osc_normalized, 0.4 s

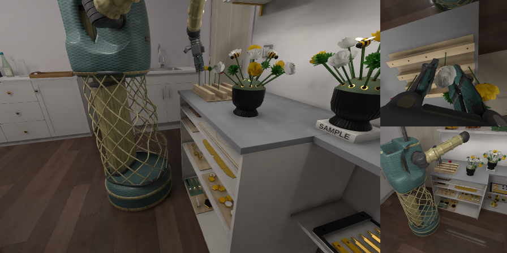R 517 93 1043, 20 0 -98, 2 100 0, 33. Base. Camera 723 -1100 1146, -21 89 -40, 97 22 -1

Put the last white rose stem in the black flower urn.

[0.102, -0.097, 0.263, -0.083, 0.003, 0.018, 0.43, 0.000, 0.000, 0.000]
